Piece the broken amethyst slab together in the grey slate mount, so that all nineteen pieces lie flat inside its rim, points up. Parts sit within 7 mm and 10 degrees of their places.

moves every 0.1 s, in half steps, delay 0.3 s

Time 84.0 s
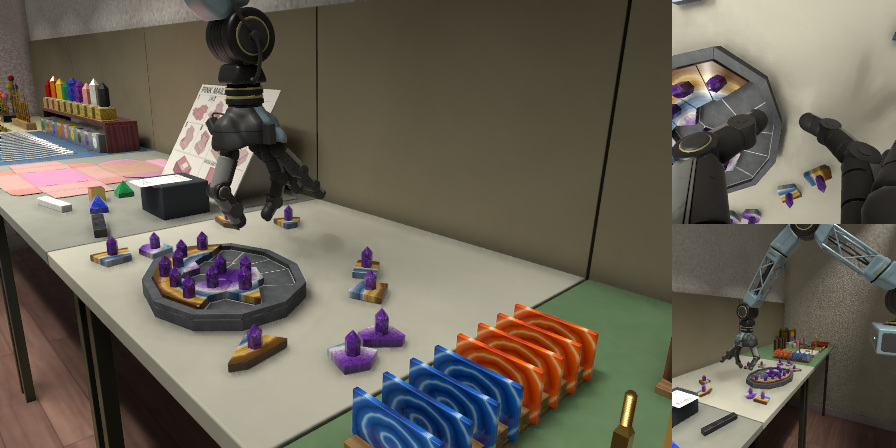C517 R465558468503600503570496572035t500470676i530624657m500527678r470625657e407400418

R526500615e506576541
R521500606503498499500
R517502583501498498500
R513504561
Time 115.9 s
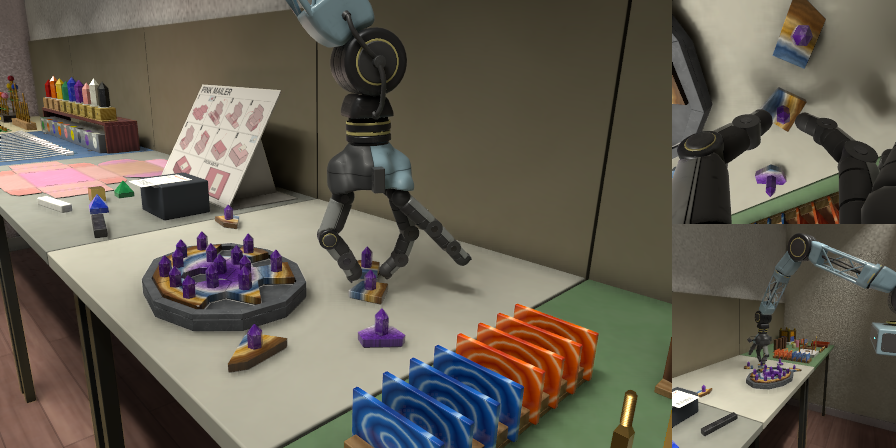C517 R512567427504600501599496515025t500475675i530624657m500523678r470625657e435413403

Rt500504500m500496500
Rt500504500m500496500
Rt500499500m500500501
R498494499t500504498i500498502m500492497r500497502
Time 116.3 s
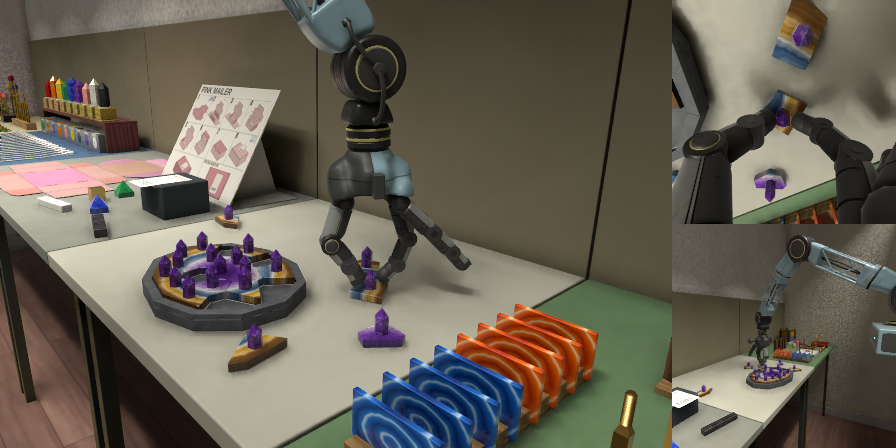C517 R512569428504600501599496515016t500479675i530624657m500519678r470625657e435414403

R497484501500498500500t500510496i500493506m500484493r500494505
R489464503500494500500t500514494i500493506m500479490r500493506
R477442509500490500500t500511496i500492506m500485494r500492506
R457430518500478500500t500505499i500492506m500495499r500492506
R433428528500464500500t500505499i500492506m500494498r500492506
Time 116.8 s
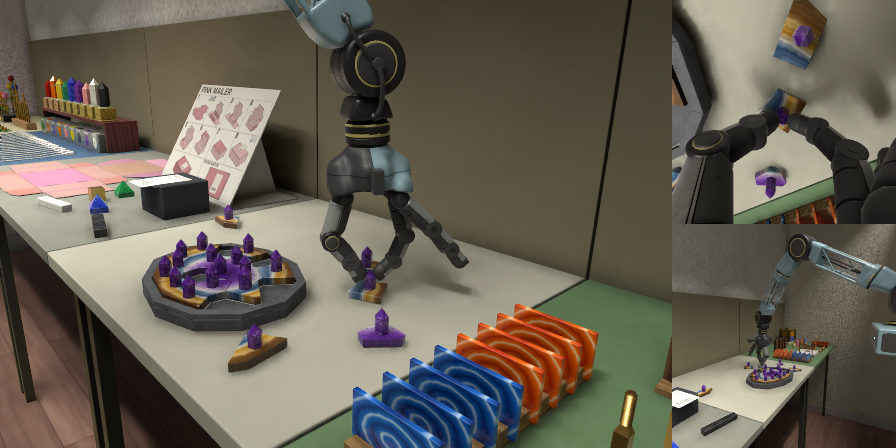C517 R511566428504600501599496516002t500484674i530621660m500510675r470621660e435413403

R419444534500450500500t500496503i500510492m500507504r500510492
R443472522499464502500t500499502m500503504
Rt500501502m500502503
Rt500503501m500498501
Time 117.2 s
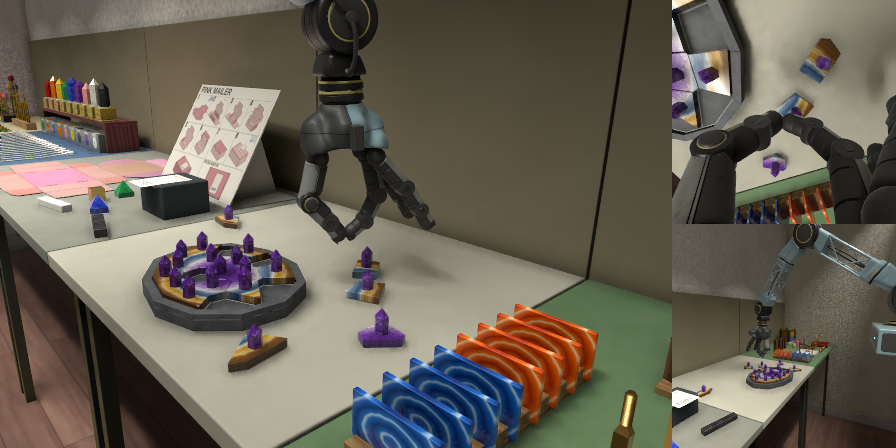C517 R503554431504600502595495531000t500487674i530613667m500507674r470613667e427400401

Rt500504500m500496500
Rt500503499i500499500m500496499
Rm500496498r500499500
R504500497500502500500t500495499i500500501m500504499r500499500
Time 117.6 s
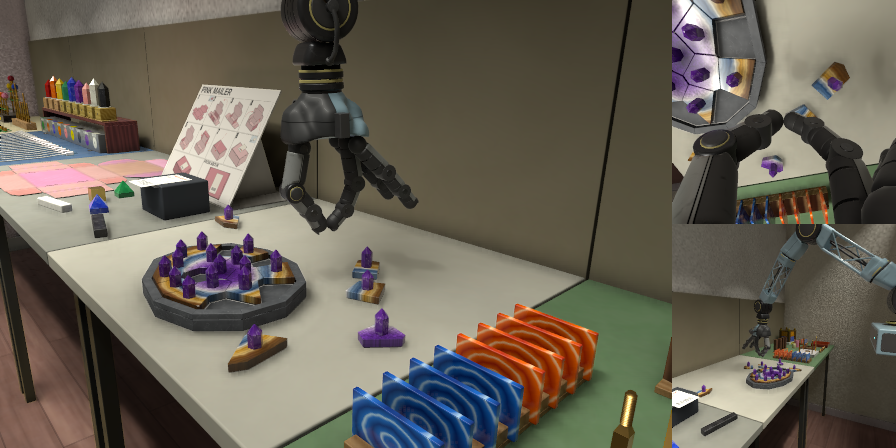C517 R496551434504600503589496546000t500487676i530624657m500509678r470624658e423395399

R509500496500504500500t500486500i500501499m500515500r500501499
R514500494500508500500t500485500i500501499m500519500
R521502491500512500500t500486501m500516501
R527502487500516500500t500491500i500501500
